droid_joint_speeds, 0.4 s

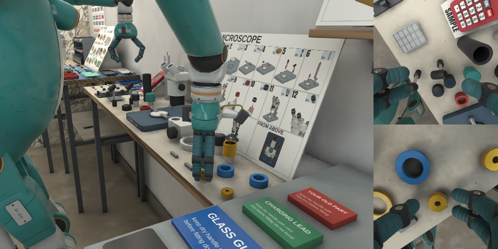R joints 61 88 -88 109 -98 54 -16, 343 -421 23, -2 -1 -100, -59 -80 2, 38, tips 0 -28 145, 12 27 147, -12 27 147. L joints 70 75 -63 109 -91 85 19, 428 295 172, 0 0 -100, 86 -51 0, 57, tips 0 38 136, 12 -37 137, -12 -37 137. Torso joints 486. Base. Camera 34 -898 305, 46 83 -31, 87 -49 0

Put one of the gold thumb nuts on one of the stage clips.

[-0.01, -0.03, 0.00, -0.03, -0.01, -0.01, 0.00, 0.76, 0.000, 0.011, -0.001, 0.000, -0.012, 0.000, 0.000, -0.013, -0.001, 0.00, 0.00, 0.00, 0.00, 0.00, 0.00, 0.00, 0.54, 0.000, 0.000, 0.000, 0.000, 0.000, 0.000, 0.000, 0.000, 0.000, 0.000, 0.000, 0.000, 0.000]
